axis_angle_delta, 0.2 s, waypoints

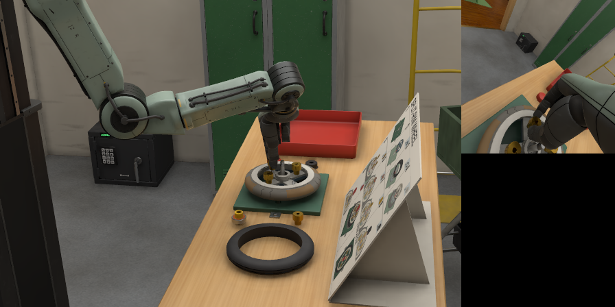R 395 375 80, 0 1 -100, -51 86 0, 6, tips 19 37 149, 21 72 150, 8 54 76, -13 51 68. Camera 1049 -1080 804, -42 81 -41, 89 45 -5

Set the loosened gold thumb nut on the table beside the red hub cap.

position: 0.0 0.1 0.1; rotation: -0.86 0.26 -0.44 0.2; gripper: 0.0; thumb: 0.3 1.5 -0.4; index: 0.2 -1.5 -0.5; middle: 0.0 0.0 0.1; ring: 0.0 0.1 0.0
